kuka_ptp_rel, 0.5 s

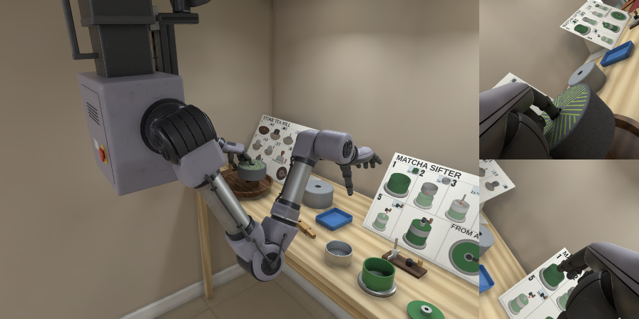R joints 18 13 129 20 -87 -10, 542 -280 287, 40 -4 -92, 86 35 36, 96, tips 15 -12 123, 26 105 124, 5 106 125, -16 106 122, -40 102 103. L joints 5 29 110 53 -59 -32, 541 307 127, 34 -13 -93, -73 59 -35, 31, tips 7 -16 124, 23 -79 126, 5 -45 63, -12 -43 55, -28 -40 51. Torso joints 578. Base. Camera -211 -803 688, 51 78 -36, 83 -56 -3

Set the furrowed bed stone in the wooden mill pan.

L: PTP_REL {A1 -1.64, A2 5.14, A3 -2.97, A4 2.95, A5 5.74, A6 1.42}
L: GRIP(15.4)
